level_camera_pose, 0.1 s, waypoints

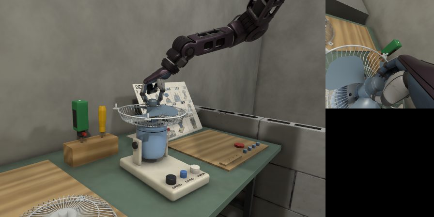R -27 124 727, 2 100 1, -100 2 7, 20, tips 11 23 104, 20 57 105, 5 55 105, -8 34 50, -18 33 46. Base. Camera 363, 1 20 98, 100 -4 0
R493531432502600501400502507020t500500500i500500500m500500500r500500500l500500500 B500500500

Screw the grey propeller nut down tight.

R493530431500600499418500557006t505519494i499490497m500490496r500501498l500501498 B499500500
